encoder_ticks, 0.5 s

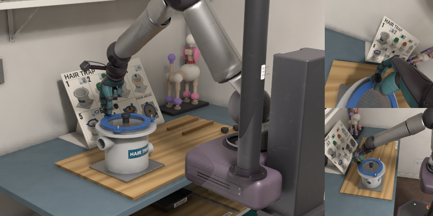R joints -48 31 -40 102 -6 24 44, 578 94 196, -2 1 -100, 92 -39 -2, 21, tips 15 28 124, 23 65 125, 6 64 124, -10 42 56, -22 42 51. Torso joints 730. Base. Camera -712 1014 685, 71 -64 -29, -67 -74 0
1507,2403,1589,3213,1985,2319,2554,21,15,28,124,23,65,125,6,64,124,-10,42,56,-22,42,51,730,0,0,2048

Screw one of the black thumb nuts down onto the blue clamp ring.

1443,2668,1410,2907,2124,2898,3162,7,18,42,120,23,60,123,6,59,122,-10,43,56,-21,41,51,729,0,0,2048
